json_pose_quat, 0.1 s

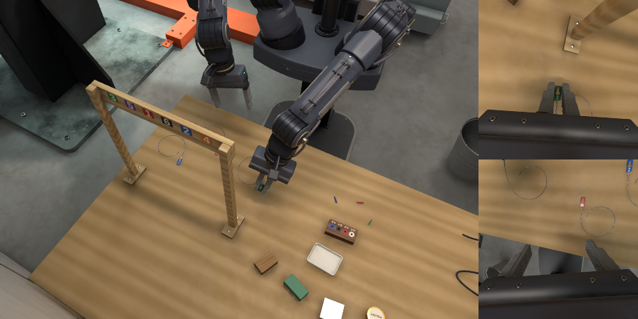R 498 -143 164, 8 23 -97, 11 -97 -22, 89. L 679 18 73, 28 -21 -94, 2 -98 22, 11. Camera 1157 190 979, -50 -24 -83, -40 92 -3
{"right": {"position": [0.498, -0.143, 0.164], "rotation": [0.113, -0.991, -0.053, -0.046], "gripper": 0.089}, "left": {"position": [0.679, 0.018, 0.073], "rotation": [0.108, 0.984, 0.024, 0.139], "gripper": 0.011}}

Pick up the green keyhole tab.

{"right": {"position": [0.501, -0.136, 0.173], "rotation": [0.174, -0.979, -0.084, -0.067], "gripper": 0.083}, "left": {"position": [0.665, 0.010, 0.094], "rotation": [0.177, 0.972, -0.015, 0.153], "gripper": 0.000}}
